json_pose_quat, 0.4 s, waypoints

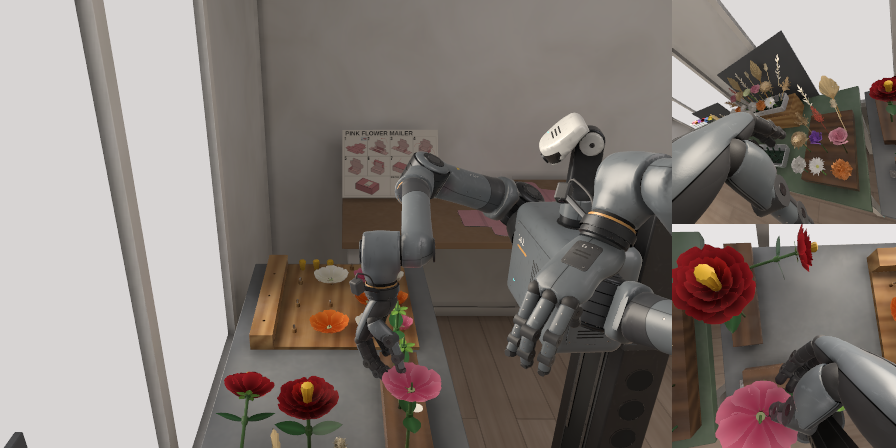R 466 250 234, -45 57 -69, 52 -46 -72, 23, tips 16 27 123, 25 67 125, 6 67 124, -13 40 65. L 299 478 472, 0 0 -100, -82 -58 -1, 96, tips 17 13 122, 29 -106 123, 6 -107 125, -18 -107 121. Base. Camera 594 1067 910, -3 -91 -42, -100 4 -1
{"right": {"position": [0.466, 0.250, 0.234], "rotation": [0.381, -0.847, -0.354, 0.105], "gripper": 0.023, "thumb": [0.016, 0.027, 0.123], "index": [0.025, 0.067, 0.125], "middle": [0.006, 0.067, 0.124], "ring": [-0.013, 0.040, 0.065]}, "left": {"position": [0.299, 0.478, 0.472], "rotation": [0.003, -0.888, 0.461, -0.001], "gripper": 0.096, "thumb": [0.017, 0.013, 0.122], "index": [0.029, -0.106, 0.123], "middle": [0.006, -0.107, 0.125], "ring": [-0.018, -0.107, 0.121]}, "base": [0.000, 0.000, 0.000]}

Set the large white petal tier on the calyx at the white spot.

{"right": {"position": [0.469, 0.246, 0.236], "gripper": 0.024, "thumb": [0.016, 0.026, 0.123], "ring": [-0.013, 0.040, 0.066]}}
